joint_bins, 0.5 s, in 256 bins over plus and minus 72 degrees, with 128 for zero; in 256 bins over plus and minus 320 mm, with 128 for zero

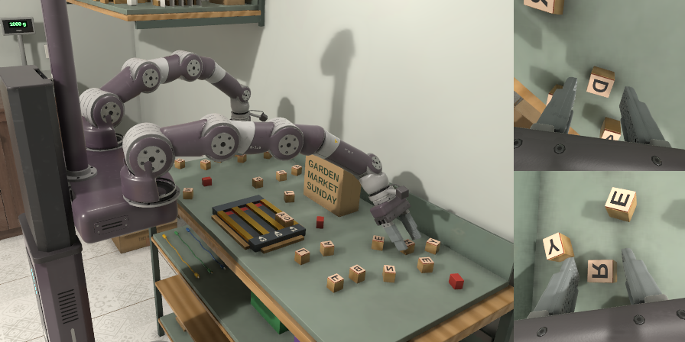R joints 13 84 1 36 -47 46 -78, 667 -452 855, 22 -59 -78, -98 -13 -17, 52. L joints 13 62 13 51 -3 50 118, 607 322 873, 7 5 -100, -78 -63 -9, 52. Torso joints 719. Base. Camera -264 -1144 1526, 50 77 -40, 84 -53 2

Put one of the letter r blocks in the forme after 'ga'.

129 134 124 122 131 130 123 32 128 128 128 128 128 128 128 141 128 128 128 128
